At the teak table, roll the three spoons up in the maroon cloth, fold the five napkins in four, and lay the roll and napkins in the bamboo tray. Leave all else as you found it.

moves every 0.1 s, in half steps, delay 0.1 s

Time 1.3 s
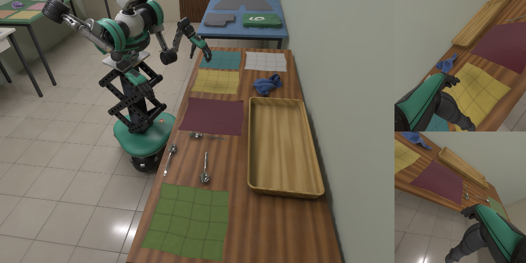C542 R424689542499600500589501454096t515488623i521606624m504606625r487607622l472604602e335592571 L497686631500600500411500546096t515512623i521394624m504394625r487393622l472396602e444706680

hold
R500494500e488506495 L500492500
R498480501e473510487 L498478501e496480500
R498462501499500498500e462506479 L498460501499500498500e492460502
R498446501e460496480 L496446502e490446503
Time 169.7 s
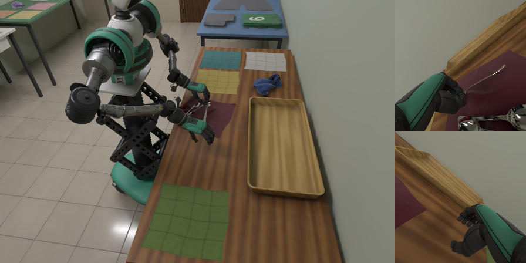C542 R500704468521598497596479484049t514515624i521580625m504579625r487580622l473582609e402627429 L503713552534594492409535521000t516460624i520445625m504449625r488448621l472450609e452674647

L498490501498504496500
L497492499
L500496500e507496501
hold
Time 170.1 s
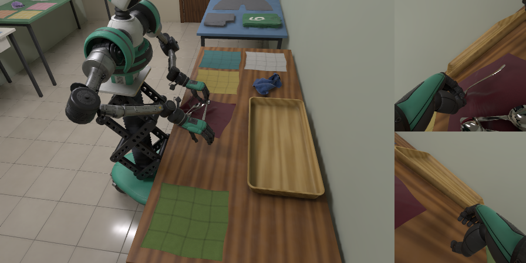C542 R500704468521598497596479484049t514515624i521580625m504579625r487580622l473582609e402627429 L502711553536593490410537523000t516460624i520445625m504449625r488448621l472450609e452673648

hold
Lt498486495i500506498m500505498
hold
L498498501
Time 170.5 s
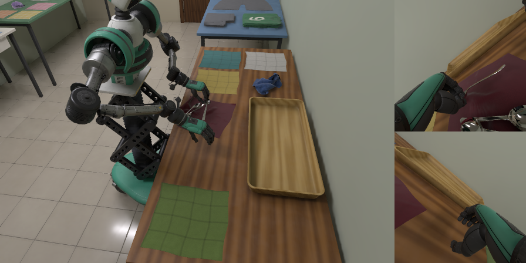C542 R500704468521598497596479484049t514515624i521580625m504579625r487580622l473582609e402627429 L502711553536593491410537523000t516460624i520445625m504449625r488448621l472450609e453673648

L496498502
L495500503499502498500
L491500505501506497500
L487500505502508499500
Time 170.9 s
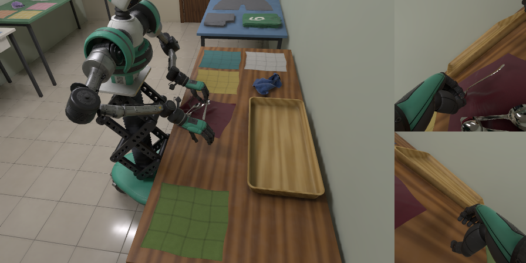C542 R500704468521598497596479484049t514515624i521580625m504579625r487580622l473582609e402627429 L502711553536593490410538523000t516460624i520445625m504450625r488448621l472450609e452673649

L485500506500508500500
L483502507500508500500
L480502508499510498500
L479500507499510498500
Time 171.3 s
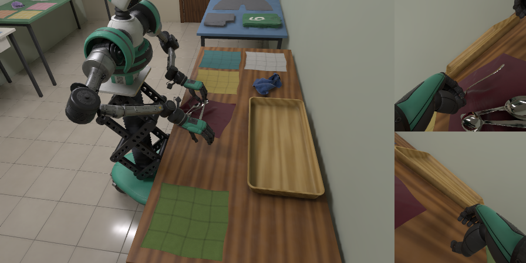C542 R500704468521598497596479484049t514515624i521580625m504579625r487580622l473582609e402627429 L499712554536592489412538528000t516460624i520445625m504450625r488448621l472450609e451671652

L479500507499512498500
L480502508499512498500
L480502508499512498500
L480502508497510499500
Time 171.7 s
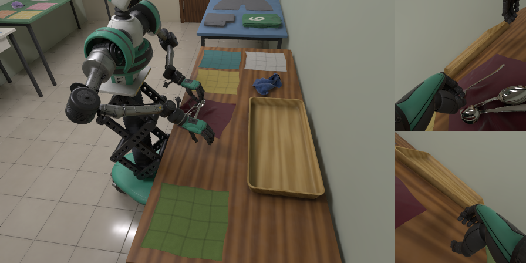C542 R500704468521598497596479484049t514515624i521580625m504579625r487580622l473582609e402627429 L495712555537592486415539535000t516460624i520445625m504450625r488448621l472450609e450668656

L481502507498508501500
L485502506500508500500t497486495m501505497r500503498
L488500504499508498500
L491502505499506498500
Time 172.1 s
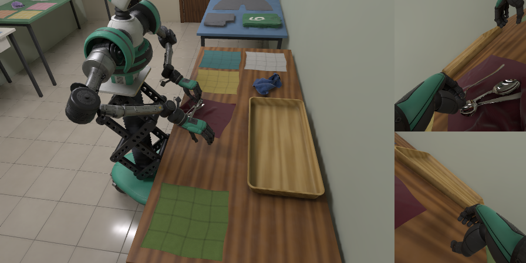C542 R500704468521598497596479484049t514515624i521580625m504579625r487580622l473582609e402627429 L491712556536592482417540540000t516460624i520445625m504450625r488448621l472450609e448666660

L491506505499504498500
L492508502499504498500
L492510502499504498500r500501499
L494510501500504500500
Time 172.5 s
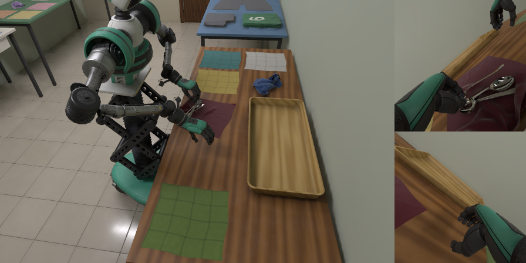C542 R500704468521598497596479484049t514515624i521580625m504579625r487580622l473582609e402627429 L489713557537591481419541542000t515460625i520445625m504450625r488449620l472450609e447664662

L495512503500504500500
L495512503500504500500
L495510503499504498500
L496508502
